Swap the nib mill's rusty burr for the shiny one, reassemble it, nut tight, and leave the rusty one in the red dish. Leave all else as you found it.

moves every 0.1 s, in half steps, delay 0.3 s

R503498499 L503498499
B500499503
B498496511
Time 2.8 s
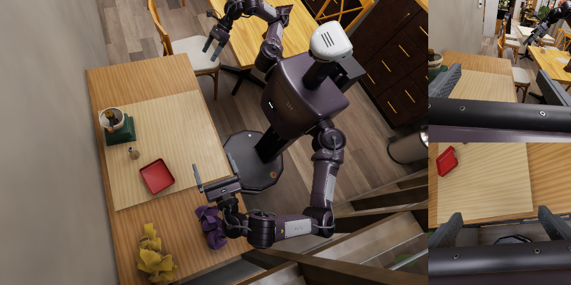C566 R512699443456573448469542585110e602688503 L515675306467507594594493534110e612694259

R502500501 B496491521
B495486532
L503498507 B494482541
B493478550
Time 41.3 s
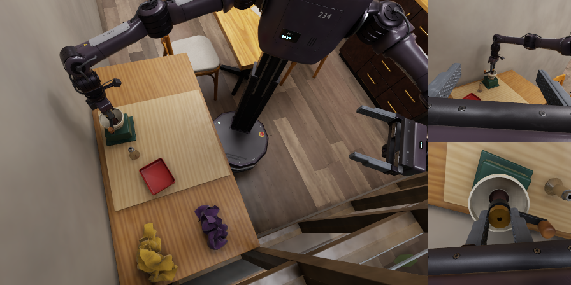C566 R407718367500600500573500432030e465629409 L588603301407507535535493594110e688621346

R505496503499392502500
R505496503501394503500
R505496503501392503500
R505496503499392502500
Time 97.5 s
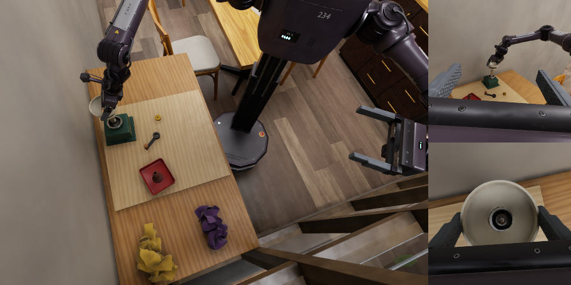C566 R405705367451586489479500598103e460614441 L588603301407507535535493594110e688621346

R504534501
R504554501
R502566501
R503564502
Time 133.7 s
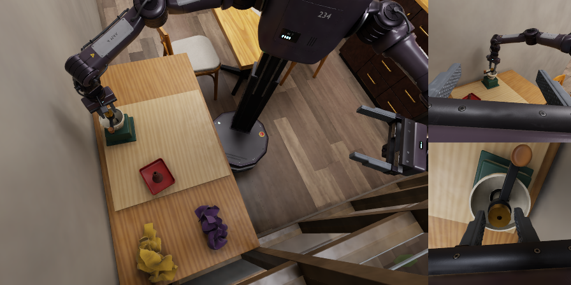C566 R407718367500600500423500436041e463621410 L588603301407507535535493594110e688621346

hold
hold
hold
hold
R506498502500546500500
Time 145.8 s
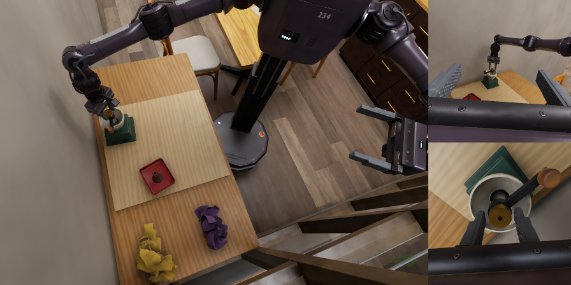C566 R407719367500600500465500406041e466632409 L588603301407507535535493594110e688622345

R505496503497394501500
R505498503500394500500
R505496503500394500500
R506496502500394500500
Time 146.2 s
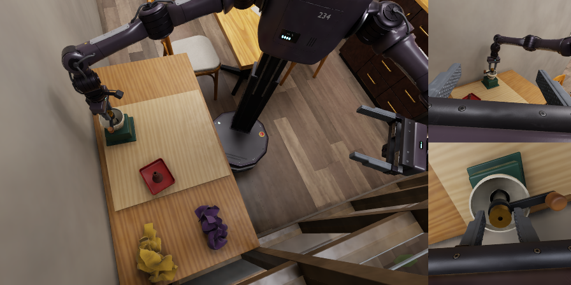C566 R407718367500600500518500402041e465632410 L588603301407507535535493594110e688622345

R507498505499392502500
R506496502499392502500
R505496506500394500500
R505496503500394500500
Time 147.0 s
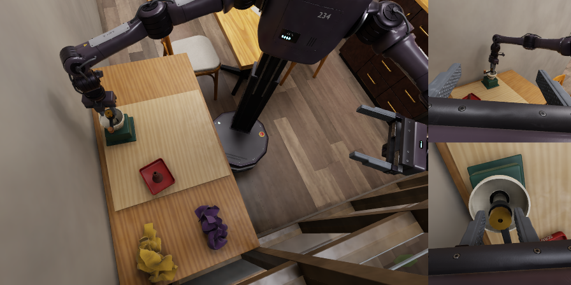C566 R407718367501600500597500523041e465630408 L588603301407507535535493594110e688622345

R505496503499394502500
R505496503499394502500e497488501
R507498505500400500500
R505496503500438500500
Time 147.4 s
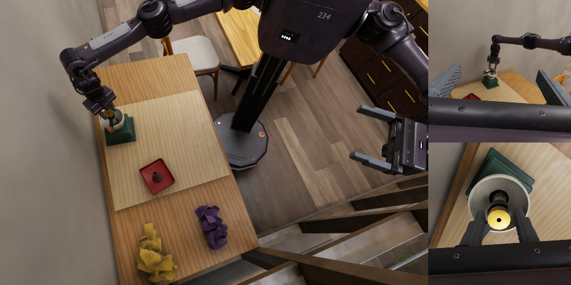C566 R407719367500600500550500587041e465629408 L588603301407507535535493594110e688622345

hold
hold
R505496503499500502460
hold
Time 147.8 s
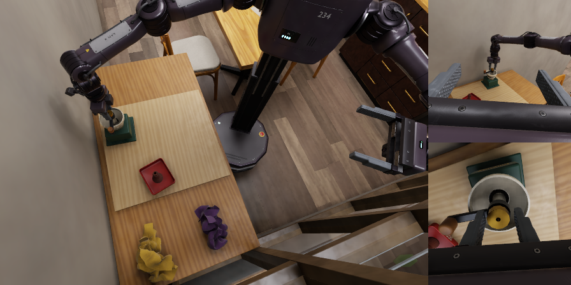C566 R407719367500600500485500599041e465627408 L588603301407507535535493594110e688621346

R507496505500500500500
hold
hold
R505498506
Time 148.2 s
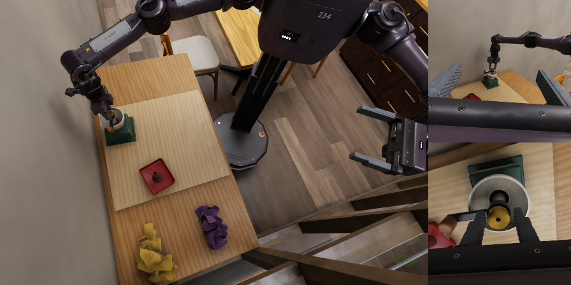C566 R407719367500600500484500599041e464626410 L588603301407507535535493594110e688621346

hold
hold
hold
hold
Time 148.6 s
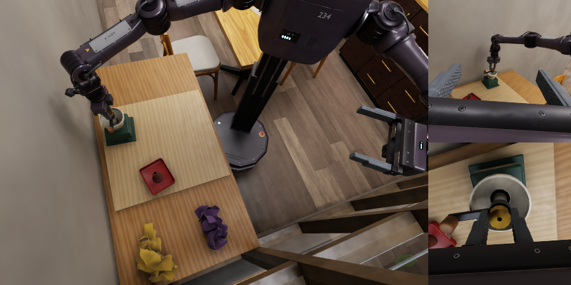C566 R407718367500600499484501599030e464626409 L588603301407507535535493594110e688621346

R505498506500542500500
R505498506500582500500
R505498506501594498500
R505498506501596498500
R505498506500598500500
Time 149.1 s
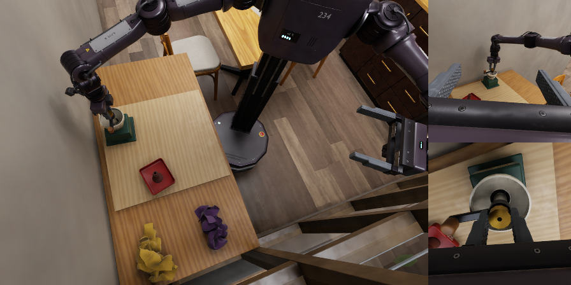C566 R407718367500600499496501600030e464627410 L588603301407507535535493594110e688621346

R505498506500596500500
R505498506501596498500
R504498505501596498500
R504498505500596500500
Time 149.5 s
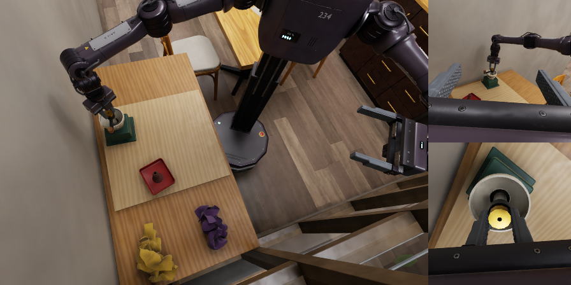C566 R408718367500600499564501577030e465628409 L589603301407507535535493594110e688621346

R504498505500596500500
R504498505501596498500
R504496505500596500500
R504496505500598500500
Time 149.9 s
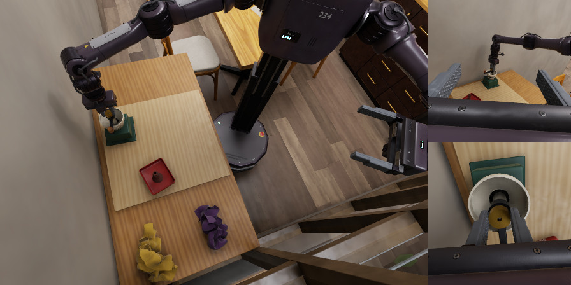C566 R408719367500600499599500515030e465629409 L589603301407507535535493594110e688621346

R504496505500600500500
R502496504500600500500
R504498505500592500500
R504498505500558500500
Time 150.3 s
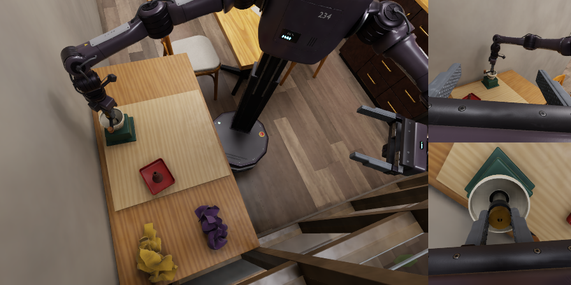C566 R408719367500600500585500447032e465630409 L589603301407507535535493594110e688621346

hold
R502498504500506500500
hold
hold
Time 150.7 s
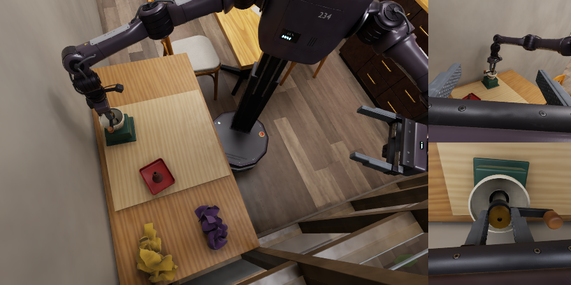C566 R408719367500600500539500408032e466631409 L589603301407507535535493594110e688621346

R503498507499500502529
hold
hold
hold
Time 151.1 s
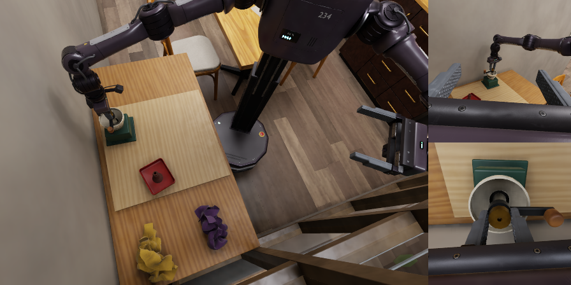C566 R408719367501600500537500407031e466631407 L589603301407507535535493594110e688621346

R504496501
hold
R507492500
R506472502498494506500
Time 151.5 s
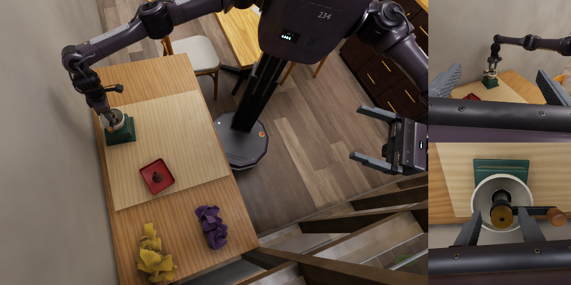C566 R407719368500600500537500407059e465631409 L588603301407507535535493594110e688621346

R503450502496488509500
R512450511495484511500
R526462515494482513500
R532468517495480514500
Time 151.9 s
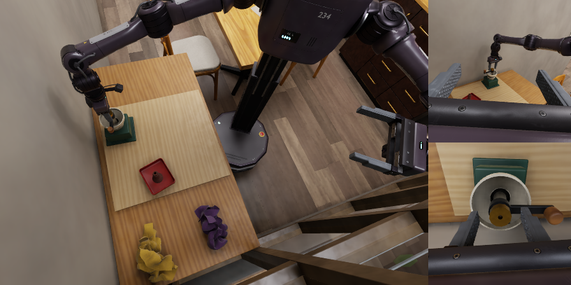C566 R407716367498600499538500408060e464631413 L588603301407507535535493594110e688621346

R541474518495478514500
R553482522496474517500
R562488526496472519500
R570490529495470521500
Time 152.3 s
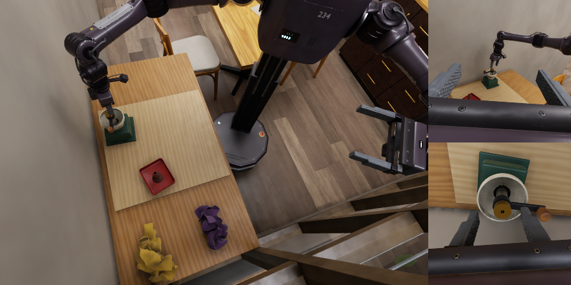C566 R411708370489599495550501414060e461626432 L588603302407507535535493594110e688621346

R573490531497470522500e515400537
R574488534499470523500e518424527
R566488531500472522500
R554492528500478517500
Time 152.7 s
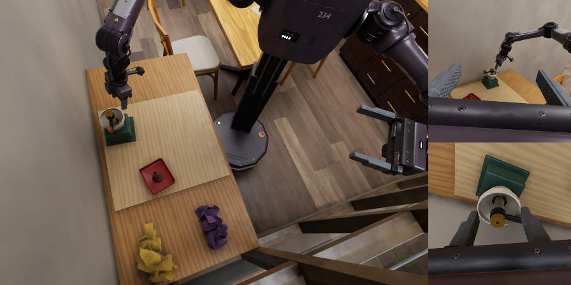C566 R423705375476596489566508425060e461605447 L588603301407507535535493594110e688621345

R538496519499484512500
R518496510
R505498503
R502498501500500500500
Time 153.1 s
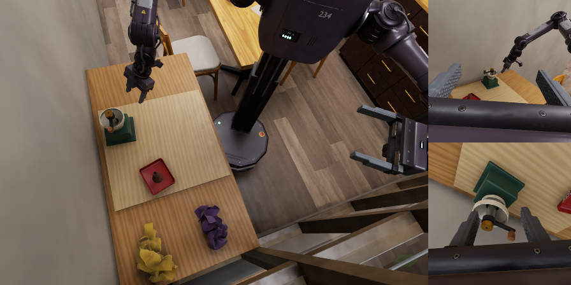C566 R437703382464592482578519440060e465590452 L589603301407507535535493594110e688621345

hold
R502498501
hold
hold
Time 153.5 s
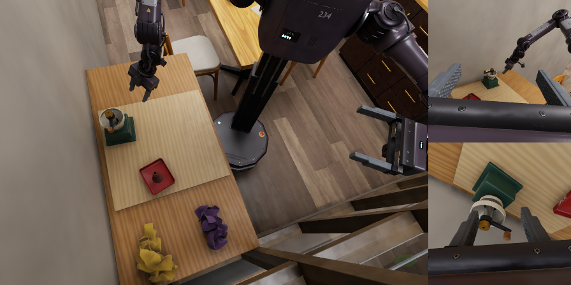C566 R439703383462591481579521443060e466588452 L588603301407507535535493594110e688621345

hold
hold
hold
hold
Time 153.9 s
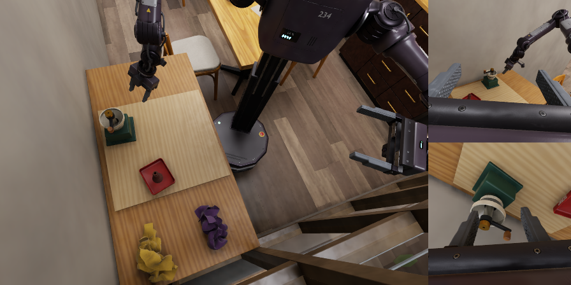C566 R439703383462591481579521443060e466588452 L589603301407507535535493594110e688621345

hold
hold
hold
hold
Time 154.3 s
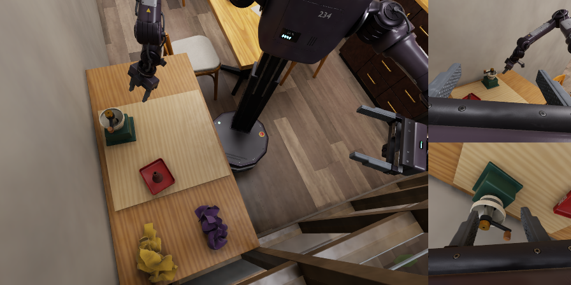C566 R439703383462591481579521443060e466588452 L588603301407507535535493594110e688621345

done
